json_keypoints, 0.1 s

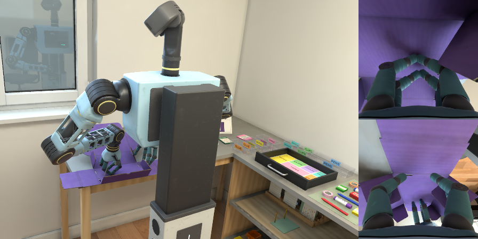R 388 -85 829, 1 37 -93, -100 1 0, 45, tips 19 -30 131, 19 31 131, -19 68 129, -19 -67 129. L 395 91 799, 25 0 -97, 3 100 1, 0, tips 18 3 127, 19 -8 127, -19 -2 126, -19 9 130. Base. Camera -884 558 1542, 79 -52 -32, -52 -85 9
{"right": {"points": [387.1, -129.9, 940.1, 420.3, -85.4, 828.8, 355.2, -84.9, 828.6], "thumb": [18.7, -30.2, 131.2], "index": [18.6, 31.1, 131.3], "middle": [-18.6, 67.7, 128.5], "ring": [-18.6, -67.1, 128.7]}, "left": {"points": [365.3, 91.1, 915.4, 395.7, 100.9, 799.3, 395.1, 81.0, 799.2], "thumb": [17.9, 3.3, 127.2], "index": [18.6, -7.6, 127.0], "middle": [-18.6, -1.7, 125.7], "ring": [-18.6, 9.2, 129.7]}, "base": [0.0, 0.0, 0.000]}

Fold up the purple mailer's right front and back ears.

{"right": {"points": [388.4, -129.9, 939.3, 421.4, -85.5, 828.1, 356.9, -84.3, 828.1], "thumb": [18.7, -30.4, 131.3], "index": [18.6, 31.0, 131.1], "middle": [-18.6, 63.3, 130.0], "ring": [-18.6, -61.9, 130.3]}, "left": {"points": [364.3, 90.5, 907.9, 395.6, 100.1, 792.0, 395.0, 80.1, 791.9], "thumb": [19.4, -11.2, 122.2], "index": [18.6, -2.1, 125.6], "middle": [-18.6, 0.7, 125.6], "ring": [-18.6, -1.8, 124.6]}}
